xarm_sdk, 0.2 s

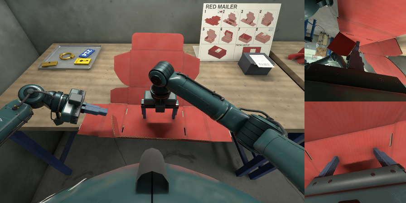R 456 -28 795, 1 0 -100, -2 -100 0, 106. L 426 176 856, 8 -88 -46, 100 8 2, 0. Base. Head 0 48. Camera 107 0 1265, 67 0 -74, 0 -100 0
right.set_servo_cartesian([455.8, -27.8, 794.9, -180.0, -0.5, -1.1])
right.set_gripper_position(820)
left.set_servo_cartesian([426.4, 175.5, 856.2, 177.7, 62.6, 92.4])
left.set_gripper_position(0)
base.move(0.0, 0.0, 0.0)
head.move(0.0, 47.9)

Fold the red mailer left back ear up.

right.set_servo_cartesian([453.7, -28.6, 786.0, -179.8, -0.1, -0.6])
right.set_gripper_position(822)
left.set_servo_cartesian([464.4, 205.6, 856.1, 178.4, 57.9, 90.6])
base.move(-0.1, -0.1, 0.0)
